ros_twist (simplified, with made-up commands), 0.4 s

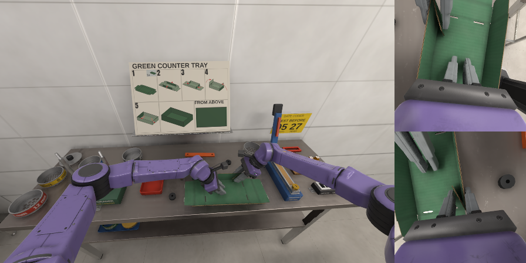R 574 -132 26, -6 51 -86, 99 17 3, 26. L 498 -57 19, 10 -56 -82, -99 -17 0, 18. Base. Camera 133 12 628, 79 10 -60, 13 -99 0

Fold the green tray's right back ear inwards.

right_twist: {linear: {x: 0.001, y: 0.000, z: -0.001}, angular: {x: -0.01, y: -0.01, z: 0.00}}
right_gripper: {position: 0.013}
left_twist: {linear: {x: 0.000, y: 0.000, z: 0.000}, angular: {x: 0.00, y: 0.00, z: 0.00}}
left_gripper: {position: 0.018}
cmd_vel: {linear: {x: 0.000, y: 0.000}, angular: {z: 0.000}}
